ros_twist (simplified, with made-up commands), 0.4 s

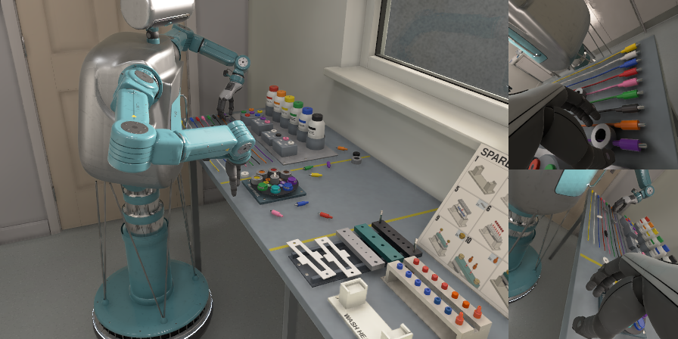R 340 -267 72, 0 0 -100, 0 100 0, 42, tips 15 18 124, 24 75 125, 7 75 125. L 280 459 27, -1 0 -100, 48 88 0, 47, tips 15 -16 125, 24 -77 126, 6 -78 125. Base. Camera 388 -1457 725, 1 89 -45, 100 0 1

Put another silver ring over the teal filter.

right_twist: {linear: {x: 0.000, y: 0.000, z: 0.000}, angular: {x: 0.00, y: 0.00, z: 0.00}}
right_gripper: {position: 0.042}
right_thumb: {thumb_x: 0.000, thumb_y: 0.000, thumb_z: 0.000}
right_index: {index_x: 0.000, index_y: 0.000, index_z: 0.000}
right_middle: {middle_x: 0.000, middle_y: 0.000, middle_z: 0.000}
left_twist: {linear: {x: 0.002, y: -0.002, z: -0.015}, angular: {x: 0.00, y: 0.00, z: 0.00}}
left_gripper: {position: 0.033}
left_thumb: {thumb_x: 0.000, thumb_y: -0.014, thumb_z: 0.000}
left_index: {index_x: 0.000, index_y: 0.021, index_z: 0.000}
left_middle: {middle_x: 0.000, middle_y: 0.018, middle_z: 0.000}
cmd_vel: {linear: {x: 0.000, y: 0.000}, angular: {z: 0.000}}
